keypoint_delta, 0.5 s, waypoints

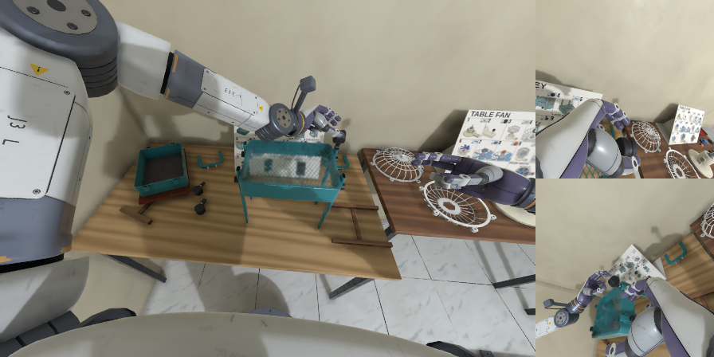R 359 278 269, -100 0 8, 8 34 94, 79, tips 15 0 124, 24 93 125, 6 94 126, -10 40 66, -22 39 60. L 201 295 454, 90 43 -5, -7 1 -100, 50, tips 15 -14 124, 24 -79 125, 6 -79 125, -10 -40 66, -21 -38 59. Base. Head 5 49. Camera 678, 0 76 65, 100 0 0

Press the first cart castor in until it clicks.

R500500500500499496500502505t500499500i500500500m500501500r500500500l500500500 L500489500500499504500499495t500497500i500503500m500503500r500500500l500500500 B500500500 E500500
